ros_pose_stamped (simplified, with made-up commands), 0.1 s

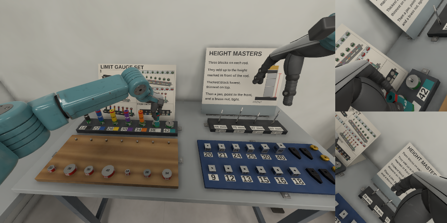R 480 -291 303, 0 0 -100, 100 0 0, 96, tips 15 -12 123, 21 106 124, 4 106 125. L 640 21 101, -1 1 -100, -91 41 1, 6, tips 15 -31 124, 16 -61 125, 6 -44 65. Base. Camera 174 -4 463, 81 -4 -59, -5 -100 0
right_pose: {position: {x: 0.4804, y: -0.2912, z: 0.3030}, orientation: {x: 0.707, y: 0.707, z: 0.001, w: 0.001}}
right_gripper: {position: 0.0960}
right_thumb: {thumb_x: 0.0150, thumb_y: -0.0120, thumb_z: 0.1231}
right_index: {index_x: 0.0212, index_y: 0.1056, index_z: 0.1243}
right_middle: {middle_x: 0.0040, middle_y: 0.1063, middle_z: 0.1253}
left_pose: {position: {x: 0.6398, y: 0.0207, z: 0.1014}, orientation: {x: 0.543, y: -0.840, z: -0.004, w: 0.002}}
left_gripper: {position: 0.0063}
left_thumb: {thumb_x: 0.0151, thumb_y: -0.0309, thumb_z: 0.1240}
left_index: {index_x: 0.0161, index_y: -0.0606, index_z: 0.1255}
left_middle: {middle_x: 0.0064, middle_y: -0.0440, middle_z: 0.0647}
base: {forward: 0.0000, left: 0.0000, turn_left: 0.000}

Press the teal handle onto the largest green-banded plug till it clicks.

right_pose: {position: {x: 0.4803, y: -0.2913, z: 0.3031}, orientation: {x: 0.707, y: 0.707, z: 0.001, w: 0.000}}
left_pose: {position: {x: 0.6643, y: -0.0156, z: 0.1064}, orientation: {x: 0.494, y: -0.869, z: 0.002, w: 0.000}}
left_gripper: {position: 0.0000}
left_thumb: {thumb_x: 0.0163, thumb_y: -0.0444, thumb_z: 0.1201}
left_index: {index_x: 0.0169, index_y: -0.0490, index_z: 0.1216}
left_middle: {middle_x: 0.0063, middle_y: -0.0449, middle_z: 0.0626}
base: {forward: 0.0001, left: 0.0000, turn_left: 0.000}
